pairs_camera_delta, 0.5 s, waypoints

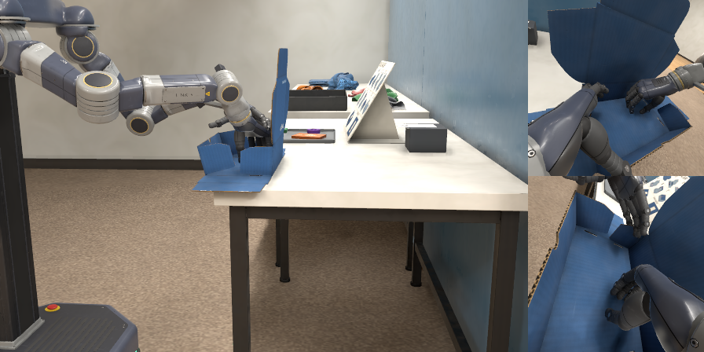R -41 -33 1535, 1 98 21, 53 -18 83, 24, tips 15 27 125, 21 66 125, 4 66 125, -13 66 121, -28 69 109. L -77 -131 1660, -25 73 -63, -96 -8 28, 96, tips 15 36 106, 21 -129 107, 4 -130 109, -11 -131 104, -31 -124 85. Base. Camera 1090, -1 -98 -21

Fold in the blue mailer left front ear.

R: position x=-1 y=+13 z=+2 rotation rx=+0.3 ry=-0.2 rz=+0.1 grip=-2 thumb thumb_x=+0 thumb_y=+2 thumb_z=+0 index index_x=+0 index_y=+1 index_z=+0 middle middle_x=+0 middle_y=+0 middle_z=+0 little little_x=+0 little_y=+0 little_z=+0 | L: position x=+5 y=+22 z=-10 rotation rx=-1.5 ry=-10.0 rz=-8.6 thumb thumb_x=+0 thumb_y=+0 thumb_z=+1 index index_x=+0 index_y=+1 index_z=+1 middle middle_x=+0 middle_y=+0 middle_z=+0 ring ring_x=-3 ring_y=+1 ring_z=+1 little little_x=+0 little_y=-1 little_z=-2 | base forward=+0 left=+0 turn_left=+0.0
